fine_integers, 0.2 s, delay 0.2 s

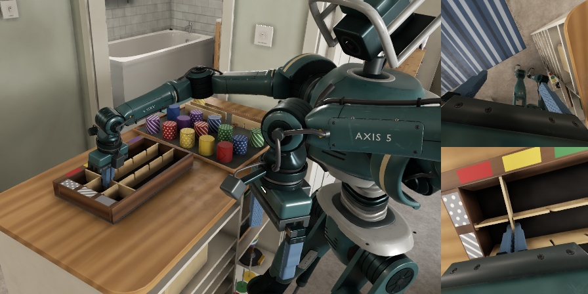R 609 -313 38, 10 -11 -99, -74 -67 0, 4. L 370 259 252, 0 0 -100, 0 -100 0, 110. Base. Camera 609 661 659, -30 -84 -46, -95 31 6
60861,-31322,3804,28089,-12461,2094,350,37018,25923,25202,-31415,-16,-10,11000,0,0,0

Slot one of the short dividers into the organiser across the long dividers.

60865,-31316,3604,28087,-12464,2091,1548,37016,25923,25199,-31414,-15,-9,11000,2,6,1
